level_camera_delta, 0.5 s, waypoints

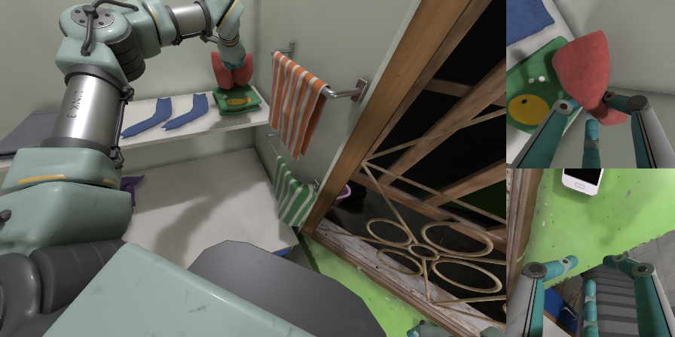R 415 652 -56, 0 100 0, -66 0 -75, 44, tips 0 -30 146, 26 15 146, -26 15 147. L -73 220 733, -2 71 71, -23 -69 68, 4, tips 0 20 146, 6 1 148, -3 0 148. Base. Head 22 48. Camera 1539, 0 75 67, 100 0 0

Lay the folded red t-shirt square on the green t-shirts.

R500500500500500500501t500500500i500500500m500500500 L515555451502500501521t500479489i467514474m530515474 B500500500 E499500
